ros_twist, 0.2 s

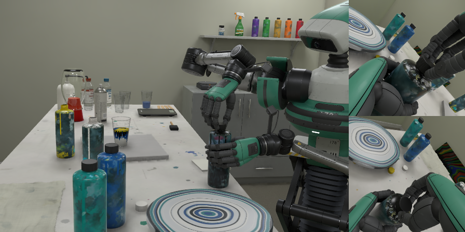R 406 -243 191, 0 1 -100, 96 -27 0, 22, tips 14 30 124, 20 69 126, 4 65 125, -12 61 121, -28 63 110. L 410 -266 119, 13 -98 -17, -99 -13 1, 38, tips 15 -19 123, 21 -72 124, 4 -72 124, -12 -76 121, -28 -82 109. Camera 1379 197 433, -83 -52 -20, -53 85 3

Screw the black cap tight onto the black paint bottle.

right_twist: {linear: {x: 0.000, y: 0.007, z: 0.000}, angular: {x: -0.03, y: -0.03, z: -1.66}}
right_gripper: {position: 0.007}
right_thumb: {thumb_x: 0.000, thumb_y: 0.000, thumb_z: 0.000}
right_index: {index_x: 0.000, index_y: 0.000, index_z: 0.000}
right_middle: {middle_x: 0.000, middle_y: 0.000, middle_z: 0.000}
right_ring: {ring_x: 0.000, ring_y: 0.000, ring_z: 0.000}
right_little: {little_x: 0.000, little_y: 0.000, little_z: 0.000}
left_twist: {linear: {x: 0.000, y: 0.000, z: 0.000}, angular: {x: 0.00, y: 0.00, z: 0.00}}
left_gripper: {position: 0.024}
left_thumb: {thumb_x: 0.000, thumb_y: 0.000, thumb_z: 0.000}
left_index: {index_x: 0.000, index_y: 0.000, index_z: 0.000}
left_middle: {middle_x: 0.000, middle_y: 0.000, middle_z: 0.000}
left_ring: {ring_x: 0.000, ring_y: 0.000, ring_z: 0.000}
left_little: {little_x: 0.000, little_y: 0.000, little_z: 0.000}
